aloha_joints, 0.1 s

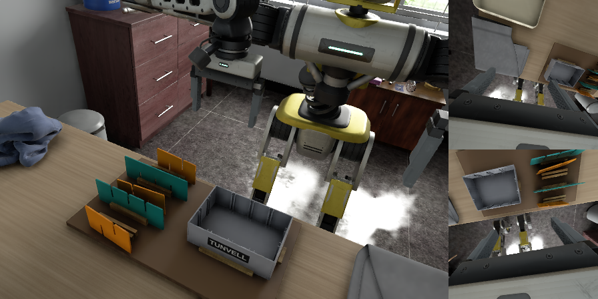R joints 111 52 -91 119 -71 97 -111, 358 -186 996, 0 0 -100, 0 -100 0, 110. L joints 126 27 -112 70 -59 97 -141, 510 176 1080, 0 0 -100, 0 -100 0, 110. Torso joints 334. Base. Camera 858 -4 1311, -75 -26 -61, -39 92 9
[2.192, 0.470, -1.948, 1.216, -1.036, 1.700, -2.465, 1.00, 1.943, 0.905, -1.584, 2.079, -1.232, 1.700, -1.946, 1.00, 0.334, 0.000, 0.000, 0.000]

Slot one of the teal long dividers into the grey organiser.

[2.192, 0.470, -1.948, 1.216, -1.036, 1.700, -2.465, 1.00, 1.943, 0.906, -1.585, 2.077, -1.232, 1.701, -1.941, 0.64, 0.334, 0.000, 0.000, 0.000]
